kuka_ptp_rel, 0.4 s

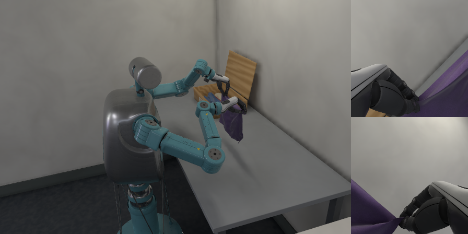R joints 74 34 -59 129 -2 -90 64, 578 -117 317, 74 0 -67, 67 1 74, 0, tips 14 42 124, 21 50 125, 2 46 125. L joints 86 25 -45 105 40 -106 49, 579 137 317, 17 -1 -99, -99 3 -17, 0, tips 15 -40 126, 21 -51 126, 2 -49 125. Torso joints 260. Base. Camera 19 -1342 963, 15 88 -44, 97 -21 -8

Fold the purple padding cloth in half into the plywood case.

R: PTP_REL {A1 0.41, A2 -0.94, A3 -0.40, A4 -0.15, A5 -0.32, A6 -0.82, A7 -0.28}
L: PTP_REL {A1 -0.39, A2 0.81, A3 0.54, A4 0.65, A5 0.39, A6 0.12, A7 -0.12}
L: GRIP(0.1)
SET_base({forward -5.1, left 15.3, turn_left 0.42})
